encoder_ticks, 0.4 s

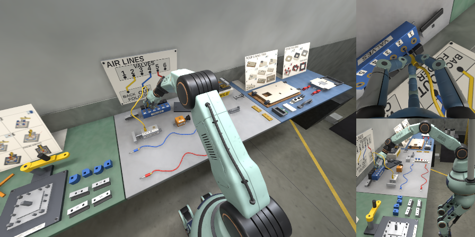R joints 0 45 70 48 34 -69, 726 99 958, 48 41 -77, 66 41 63, 13, tips 0 -19 146, 13 0 148, -12 -3 146. Torso joints 273. Base. Head -25 48. Camera 44 177 1521, 61 -28 -74, -42 -91 0
2052,2563,2848,2591,2437,1259,13,0,-19,146,13,0,148,-12,-3,146,273,0,0,2048,1764,2595

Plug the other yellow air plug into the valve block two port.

2053,2569,2851,2600,2431,1248,0,0,-18,146,-1,-3,141,1,-4,139,273,0,0,2048,1765,2595
